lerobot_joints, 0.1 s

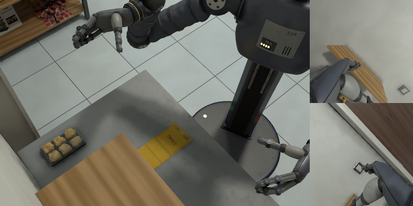R joints 24 45 26 140 22 -89 109, 473 -430 549, 97 23 -8, 23 -97 3, 96, tips 15 -12 123, 21 106 124, 4 106 125, -13 107 122, -28 104 102. L joints 36 13 -9 122 41 -67 81, 569 64 475, 28 -95 -12, -96 -27 -5, 96, tips 15 12 123, 21 -106 124, 4 -106 125, -13 -107 122, -28 -104 102. Torso joints 779. Base. Camera 988 -32 1309, -47 -21 -86, -43 90 1
{"right_j1.pos": 24.4, "right_j2.pos": 44.9, "right_j3.pos": 26.3, "right_j4.pos": 140.0, "right_j5.pos": 21.5, "right_j6.pos": -88.8, "right_j7.pos": 109.1, "right_grip.pos": 100, "right_thumb_x.pos": 14.9, "right_thumb_y.pos": -12.0, "right_thumb_z.pos": 123.1, "right_index_x.pos": 21.1, "right_index_y.pos": 105.6, "right_index_z.pos": 124.2, "right_middle_x.pos": 3.9, "right_middle_y.pos": 106.3, "right_middle_z.pos": 125.3, "right_ring_x.pos": -12.5, "right_ring_y.pos": 106.7, "right_ring_z.pos": 121.6, "right_little_x.pos": -28.2, "right_little_y.pos": 104.4, "right_little_z.pos": 102.2, "left_j1.pos": 36.3, "left_j2.pos": 13.0, "left_j3.pos": -8.7, "left_j4.pos": 121.6, "left_j5.pos": 40.8, "left_j6.pos": -66.6, "left_j7.pos": 81.0, "left_grip.pos": 100, "left_thumb_x.pos": 15.0, "left_thumb_y.pos": 12.0, "left_thumb_z.pos": 123.1, "left_index_x.pos": 21.1, "left_index_y.pos": -105.7, "left_index_z.pos": 124.2, "left_middle_x.pos": 4.0, "left_middle_y.pos": -106.2, "left_middle_z.pos": 125.3, "left_ring_x.pos": -12.6, "left_ring_y.pos": -106.9, "left_ring_z.pos": 121.5, "left_little_x.pos": -28.1, "left_little_y.pos": -104.4, "left_little_z.pos": 102.2, "t1.pos": 779.2, "forward.pos": 0.0, "left.pos": 0.0, "turn_left.pos": 0.0}

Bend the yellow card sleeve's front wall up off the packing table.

{"right_j1.pos": 24.4, "right_j2.pos": 44.9, "right_j3.pos": 26.6, "right_j4.pos": 140.2, "right_j5.pos": 21.7, "right_j6.pos": -89.0, "right_j7.pos": 109.1, "right_grip.pos": 100, "right_thumb_x.pos": 14.9, "right_thumb_y.pos": -12.0, "right_thumb_z.pos": 123.1, "right_index_x.pos": 21.1, "right_index_y.pos": 105.6, "right_index_z.pos": 124.2, "right_middle_x.pos": 3.9, "right_middle_y.pos": 106.3, "right_middle_z.pos": 125.3, "right_ring_x.pos": -12.6, "right_ring_y.pos": 106.7, "right_ring_z.pos": 121.6, "right_little_x.pos": -28.2, "right_little_y.pos": 104.3, "right_little_z.pos": 102.2, "left_j1.pos": 36.2, "left_j2.pos": 13.0, "left_j3.pos": -8.6, "left_j4.pos": 121.9, "left_j5.pos": 40.8, "left_j6.pos": -66.8, "left_j7.pos": 81.1, "left_grip.pos": 100, "left_thumb_x.pos": 22.0, "left_thumb_y.pos": 8.0, "left_thumb_z.pos": 124.1, "left_index_x.pos": 21.1, "left_index_y.pos": -108.6, "left_index_z.pos": 123.2, "left_middle_x.pos": 4.0, "left_middle_y.pos": -107.2, "left_middle_z.pos": 125.3, "left_ring_x.pos": -12.6, "left_ring_y.pos": -106.9, "left_ring_z.pos": 121.5, "left_little_x.pos": -28.1, "left_little_y.pos": -104.4, "left_little_z.pos": 102.2, "t1.pos": 779.2, "forward.pos": 0.2, "left.pos": 0.0, "turn_left.pos": 0.0}
